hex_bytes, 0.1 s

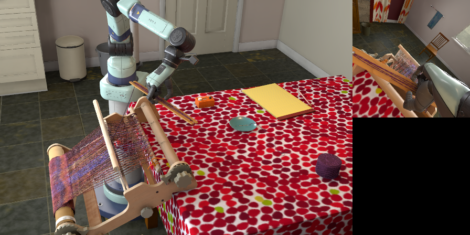R -36 728 1286, 4 100 -5, -81 0 -59, 18, tips 17 22 107, 18 64 108, 6 45 63, -10 42 57, -22 42 52. Camera 1731, 2 52 85, 100 -3 0

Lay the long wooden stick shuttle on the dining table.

87C70584C8027FF79FF89800800800800800800800800800800800800800800800
